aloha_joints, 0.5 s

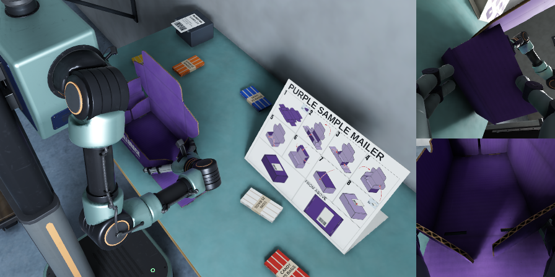R joints -22 14 101 72 -79 -7, 297 -107 26, 5 85 -53, 100 -5 0, 126, tips 0 -89 137, 12 80 141, -12 80 143. L joints -23 33 98 109 -75 43, 314 182 104, 12 -96 -27, -52 -29 80, 81, tips 0 49 145, 12 -49 147, -12 -49 147. Torso joints 851. Base. Camera -157 -857 1150, 40 50 -77, 77 -63 0
[-0.409, 0.578, 1.711, 1.910, -1.302, 0.755, 0.64, 0.000, 0.049, 0.145, 0.012, -0.049, 0.147, -0.012, -0.049, 0.147, -0.380, 0.236, 1.761, 1.257, -1.385, -0.118, 1.00, 0.000, -0.089, 0.137, 0.012, 0.080, 0.141, -0.012, 0.080, 0.143, 0.851, 0.000, 0.000, 0.000]

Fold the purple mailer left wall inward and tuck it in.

[-0.548, 0.412, 2.049, 1.441, -1.136, 1.128, 0.55, 0.000, 0.046, 0.146, 0.012, -0.043, 0.146, -0.012, -0.043, 0.146, -0.382, 0.229, 1.755, 1.251, -1.383, -0.120, 1.00, 0.000, -0.076, 0.143, 0.012, 0.068, 0.146, -0.012, 0.067, 0.148, 0.851, 0.000, 0.000, 0.000]
